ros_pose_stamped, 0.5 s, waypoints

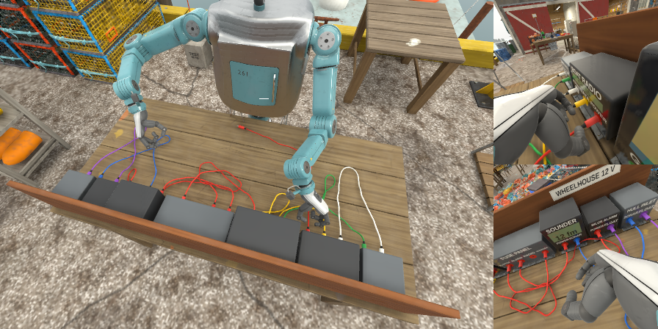R 454 -286 982, -1 83 -56, 74 -38 -56, 15, tips 17 26 106, 17 68 107, 7 44 74. L 603 329 885, 49 -7 -87, -5 -100 5, 15, tips 16 -26 106, 17 -68 107, 7 -44 70. Base. Camera 870 193 1672, -49 -16 -86, -27 96 -3
right_pose: {position: {x: 0.4539, y: -0.2855, z: 0.9823}, orientation: {x: -0.809, y: -0.358, z: -0.184, w: 0.429}}
right_gripper: {position: 0.0146}
right_thumb: {thumb_x: 0.0170, thumb_y: 0.0262, thumb_z: 0.1065}
right_index: {index_x: 0.0174, index_y: 0.0679, index_z: 0.1074}
right_middle: {middle_x: 0.0066, middle_y: 0.0437, middle_z: 0.0740}
left_pose: {position: {x: 0.6028, y: 0.3285, z: 0.8850}, orientation: {x: 0.966, y: -0.017, z: 0.254, w: 0.033}}
left_gripper: {position: 0.0148}
left_thumb: {thumb_x: 0.0165, thumb_y: -0.0262, thumb_z: 0.1063}
left_index: {index_x: 0.0172, index_y: -0.0681, index_z: 0.1073}
left_middle: {middle_x: 0.0066, middle_y: -0.0440, middle_z: 0.0699}
base: {forward: 0.0000, left: 0.0000, turn_left: 0.000}

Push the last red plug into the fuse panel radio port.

right_pose: {position: {x: 0.4539, y: -0.2854, z: 0.9825}, orientation: {x: -0.809, y: -0.358, z: -0.184, w: 0.429}}
right_thumb: {thumb_x: 0.0171, thumb_y: 0.0263, thumb_z: 0.1065}
right_index: {index_x: 0.0171, index_y: 0.0686, index_z: 0.1077}
right_middle: {middle_x: 0.0066, middle_y: 0.0437, middle_z: 0.0741}
left_pose: {position: {x: 0.4913, y: 0.3479, z: 0.8925}, orientation: {x: 0.914, y: -0.323, z: 0.225, w: 0.096}}
left_gripper: {position: 0.0144}
left_thumb: {thumb_x: 0.0166, thumb_y: -0.0264, thumb_z: 0.1063}
left_index: {index_x: 0.0174, index_y: -0.0675, index_z: 0.1075}
left_middle: {middle_x: 0.0066, middle_y: -0.0440, middle_z: 0.0736}
